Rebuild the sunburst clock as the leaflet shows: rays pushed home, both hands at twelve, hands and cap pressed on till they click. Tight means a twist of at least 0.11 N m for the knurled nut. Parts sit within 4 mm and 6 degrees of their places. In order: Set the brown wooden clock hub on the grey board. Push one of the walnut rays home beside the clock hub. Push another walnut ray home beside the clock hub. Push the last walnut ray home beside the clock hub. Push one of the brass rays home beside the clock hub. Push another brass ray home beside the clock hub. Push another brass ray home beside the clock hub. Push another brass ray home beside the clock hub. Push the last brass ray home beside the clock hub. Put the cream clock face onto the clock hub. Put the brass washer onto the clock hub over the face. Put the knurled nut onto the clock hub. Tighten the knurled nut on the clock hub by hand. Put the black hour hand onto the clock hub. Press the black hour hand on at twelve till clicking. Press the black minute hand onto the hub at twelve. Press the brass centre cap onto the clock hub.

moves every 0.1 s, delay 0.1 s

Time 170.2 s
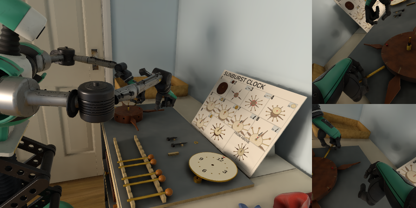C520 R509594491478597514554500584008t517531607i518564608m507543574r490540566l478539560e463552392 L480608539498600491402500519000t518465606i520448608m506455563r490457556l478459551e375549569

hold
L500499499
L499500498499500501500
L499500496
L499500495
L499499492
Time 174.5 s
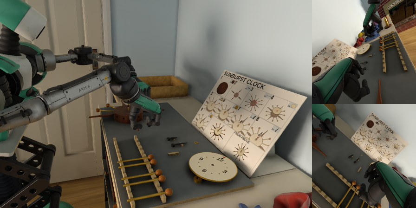C520 R494579406497600506589500546008t517531607i518564608m507543574r490540566l478539560e423546328 L487585462511598482432521570007t517469606i518437608m506456574r490460566l478461559e406545552

R491489442496510499500 L510500436495516495500e531512463
R492490447496509499500 L510500437495515495500e529514460
R494491458497507499500 L510500437495515495500e527516455
R495495471497505499500 L510501437495516495500e524518451
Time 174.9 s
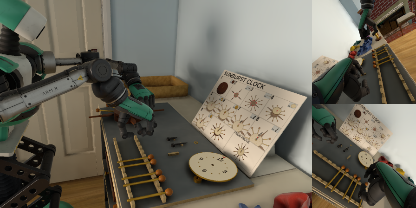C520 R490575383500600502594500533008t517531607i518564608m507543574r490540566l478539560e406548321 L490585435512596473450529582007t517469606i518437608m506456574r490460566l478461559e419549536

R497497484498503500500 L510504439496515495500
L509512445496514495500
L506524459497511496500e509517460
R500499500 L504537479e503516478
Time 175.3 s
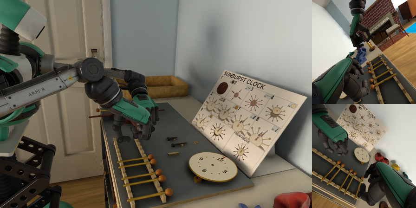C520 R489574377500600500596500529008t517531607i518564608m507543574r490540566l478539560e401548320 L493588411511593465470536588007t517469606i518437608m506456574r490460566l478461559e427557515

L502538494e499516491
L501531500e497517497
L500517501e498510499
L500508500e499505500
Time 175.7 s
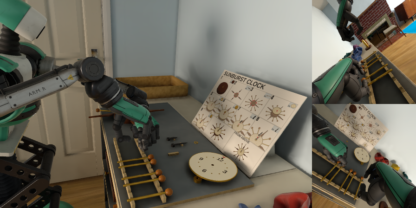C520 R489574377500600500596500530008t517531607i518564608m507543574r490540566l478539560e401548320 L494602407511593464473537589007t517469606i518437608m506456574r490460566l478461559e427563508

Le499500501
hold
hold
hold
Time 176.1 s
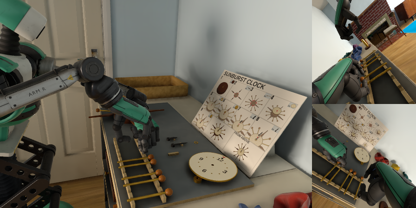C520 R489574377500600500596500530008t517531607i518564608m507543574r490540566l478539560e401548320 L494603407511593464473537589007t517469606i518437608m506456574r490460566l478461559e427564508

L495502499
L491505497500499500500
L492509498
L496512499
L499513500
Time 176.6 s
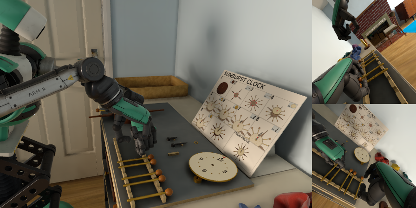C520 R489574377500600500596500530008t517531607i518564608m507543574r490540566l478539560e401548320 L491606407512593464472537588007t517469606i518437608m506456574r490460566l478461559e427565510

L500511500
L500507500
hold
hold
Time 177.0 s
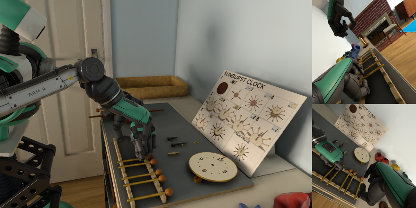C520 R489574377500600500596500530008t517531607i518564608m507543574r490540566l478539560e401548320 L491609406512593464472538588007t517469606i518437608m506456574r490460566l478461559e426567509

hold
Lt501495500i501506499
hold
hold
Lt500498500i501505500
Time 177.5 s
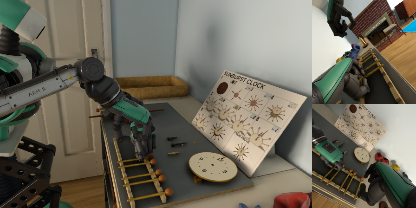C520 R489574377500600500596500530008t517531607i518564608m507543574r490540566l478539560e401548320 L491610406512593464472538588001t518465606i518442608m506456574r490460566l478461559e426567509

Li501504500
Lt499499500i500505500
Lt500498500i500504500
Lt500501500i499500500
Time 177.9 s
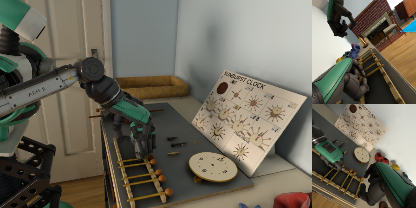C520 R489574377500600500596500530008t517531607i518564608m507543574r490540566l478539560e401548320 L491609406512593464472538588000t517464606i519446608m506456574r490460566l478461559e426567509

Lt501499499i501502498r500500499
Lt501497498i501504497m500500497r500500497l501500497
L500498500
L500493500t500496498m500500497r500500497l501499497
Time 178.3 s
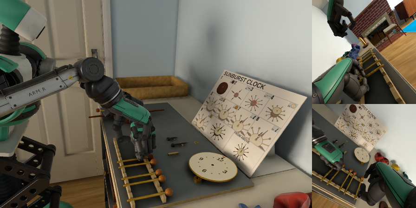C520 R489574377500600500596500530008t517531607i518564608m507543574r490540566l478539560e401548320 L491609406512593464472537588000t518464606i519446608m507456572r490460564l479461558e426567509

L500487500i501505498m500500497r500500497l501499497
L500484501t500495498m500500497r500500497
L499482500m500500497r500500497l500500498
L500482500m500500497r500500497l500500498e502488503
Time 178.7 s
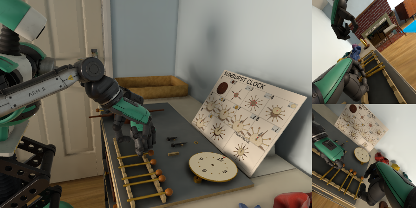C520 R489574377500600500596500530008t517531607i518564608m507543574r490540566l478539560e401548320 L491604407512593464472538588000t518464606i520447608m507456568r490460561l479460554e427565510

L500486500e502490502
L500493500m500500497r500499497l500499498e501495501
Le500499500
Lm500500497
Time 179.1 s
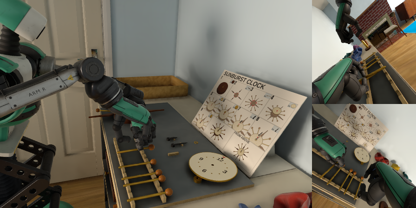C520 R489574377500600500596500530008t517531607i518564608m507543574r490540566l478539560e401549320 L491600407512593464472537588000t518464606i520447608m507456565r490459558l479460552e427562510

hold
R500500500 L499500500m500499498r499499499l500499499
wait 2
Lr500498499
L500495500
L500486500
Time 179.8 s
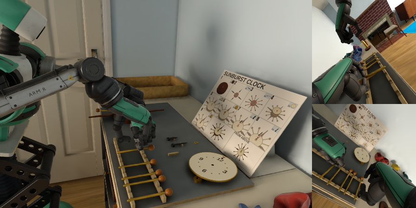C520 R489574377500600500596500530008t517531607i518564608m507543574r490540566l478539560e401549320 L491600407511593464472537588000t518464606i520447608m507455562r490457556l478458551e427562510

R500500505500499500500 L500474504
R502502513501498500500 L500463511500499500500
R504504525502496500500 L501465526501497501500e497476522
R506506538502493501500 L502478545503494502500
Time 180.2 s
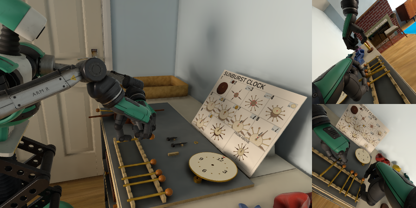C520 R490575381500600501595500531008t517531607i518564608m507543574r490540566l478539560e403548320 L491589409512593464471537588000t518464606i520447608m507455562r490457556l478458551e428558513

R507508550503491502500 L502491558505493503500
R509510557503490502500 L501498563505492503500
R510510559504490502500 L501499563505492503500e481491540
R509510560504490501500 L501500563505492503500e480490536
